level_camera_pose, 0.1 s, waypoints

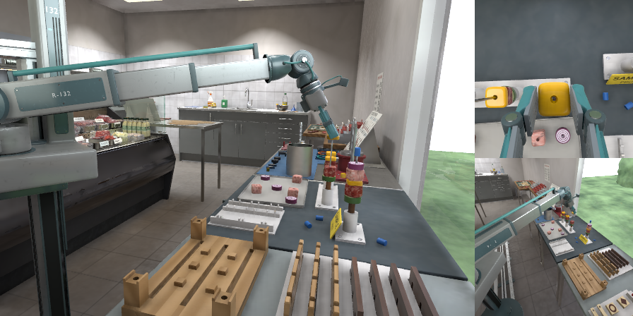R 293 109 966, 48 87 -14, -29 0 -96, 34. Base. Camera 1167, 1 20 98, 100 -3 0
R573527491548587486471500404034 B500500500

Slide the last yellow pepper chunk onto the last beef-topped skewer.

R573542492548587486472500404032
